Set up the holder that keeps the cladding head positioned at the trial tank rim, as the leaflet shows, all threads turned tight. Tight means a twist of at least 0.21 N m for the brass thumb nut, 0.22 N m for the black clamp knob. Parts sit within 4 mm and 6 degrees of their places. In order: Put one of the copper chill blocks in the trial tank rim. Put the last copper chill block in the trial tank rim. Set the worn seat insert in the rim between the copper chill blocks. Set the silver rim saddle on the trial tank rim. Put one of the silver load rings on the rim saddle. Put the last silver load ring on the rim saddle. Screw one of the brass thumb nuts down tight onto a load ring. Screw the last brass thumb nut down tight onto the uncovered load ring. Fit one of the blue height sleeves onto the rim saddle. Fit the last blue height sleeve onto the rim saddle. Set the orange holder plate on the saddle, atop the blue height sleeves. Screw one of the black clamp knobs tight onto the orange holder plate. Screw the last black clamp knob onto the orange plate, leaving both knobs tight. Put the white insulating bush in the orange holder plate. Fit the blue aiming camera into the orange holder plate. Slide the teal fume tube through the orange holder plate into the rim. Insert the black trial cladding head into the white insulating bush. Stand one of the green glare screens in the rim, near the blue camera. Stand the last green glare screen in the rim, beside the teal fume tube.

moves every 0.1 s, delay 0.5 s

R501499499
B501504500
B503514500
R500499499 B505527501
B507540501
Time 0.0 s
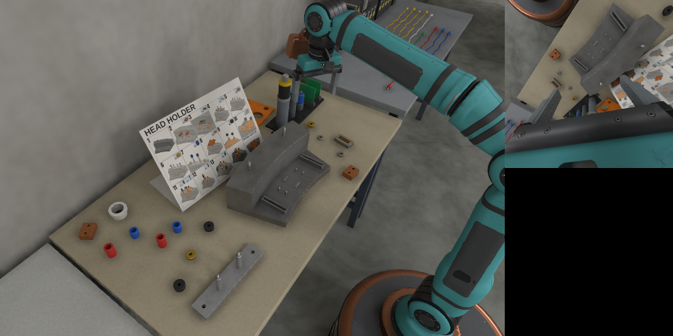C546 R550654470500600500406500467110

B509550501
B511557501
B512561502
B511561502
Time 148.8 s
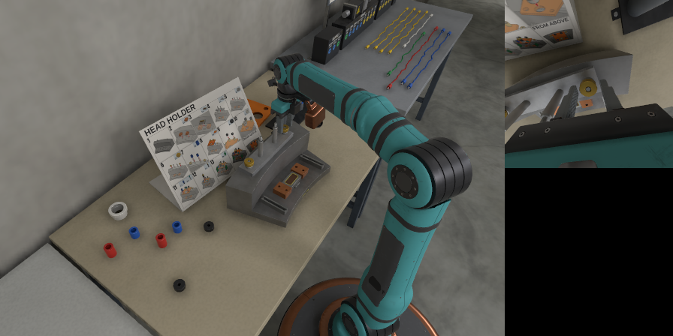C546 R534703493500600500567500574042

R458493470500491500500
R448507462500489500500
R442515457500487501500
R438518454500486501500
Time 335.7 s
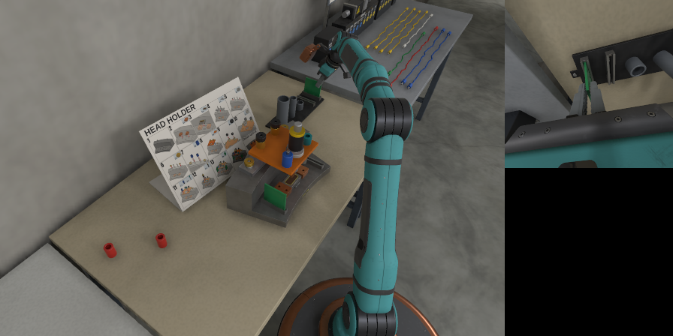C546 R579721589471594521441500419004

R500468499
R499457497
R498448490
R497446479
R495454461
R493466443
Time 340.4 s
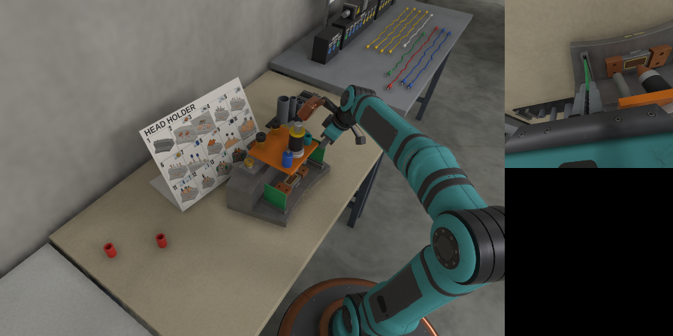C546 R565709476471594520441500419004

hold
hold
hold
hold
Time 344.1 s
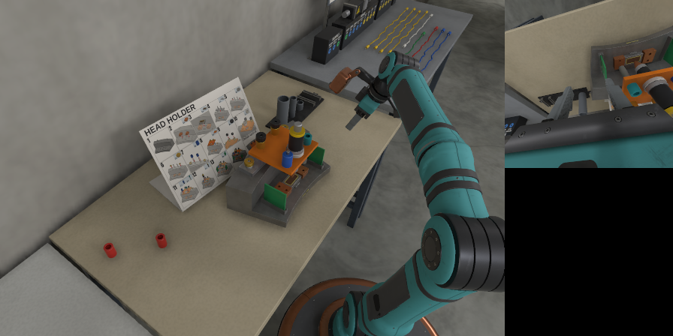C546 R586683476471594521441500419060

done
